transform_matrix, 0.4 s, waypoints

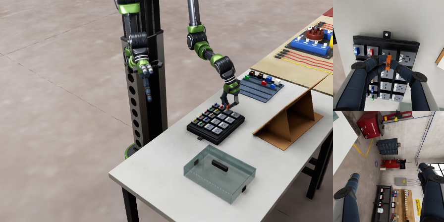R 503 -469 1258, 85 -49 -17, 15 -8 99, 126, tips 0 -75 146, 12 74 147, -12 74 147. L 535 45 917, -8 -1 -100, 99 9 -8, 3, tips 0 10 144, 12 -10 146, -12 -10 146. Base. Camera 1425 -1189 1966, -61 54 -58, 68 73 -4
right matrix: 0.500 0.148 0.853 0.503 0.866 -0.084 -0.493 -0.469 -0.002 0.985 -0.171 1.258; gripper: 0.126; thumb: 0.000 -0.075 0.146; index: 0.012 0.074 0.147; middle: -0.012 0.074 0.147
left matrix: -0.092 0.992 -0.084 0.535 0.996 0.092 -0.008 0.045 0.000 -0.084 -0.996 0.917; gripper: 0.003; thumb: 0.000 0.010 0.144; index: 0.012 -0.010 0.146; middle: -0.012 -0.010 0.146
base: 0.000 0.000 0.000

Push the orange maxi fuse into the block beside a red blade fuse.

right matrix: 0.500 0.150 0.853 0.503 0.866 -0.084 -0.493 -0.469 -0.003 0.985 -0.172 1.258
left matrix: -0.096 0.992 -0.083 0.535 0.995 0.095 -0.010 0.046 -0.002 -0.084 -0.997 0.916; gripper: 0.000; thumb: 0.000 -0.012 0.132; index: 0.012 0.010 0.137; middle: -0.012 0.009 0.137
